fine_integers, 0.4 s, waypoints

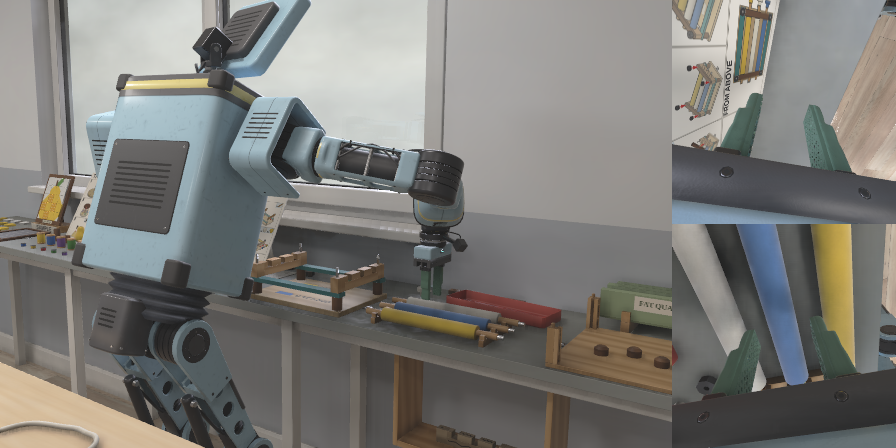R 377 -446 842, -1 0 -100, -100 3 1, 48. L 400 299 932, 0 0 -100, -100 3 0, 40. Base. Camera -1097 -1169 1274, 81 56 -16, 57 -82 1
37696,-44571,84195,21831,-22487,-151,4766,40018,29882,93240,21911,-22480,29,3997,0,0,0

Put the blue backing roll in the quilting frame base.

38081,-47072,80556,21823,-22472,-18,4766,40030,29876,93250,21912,-22481,27,3997,2,13,1
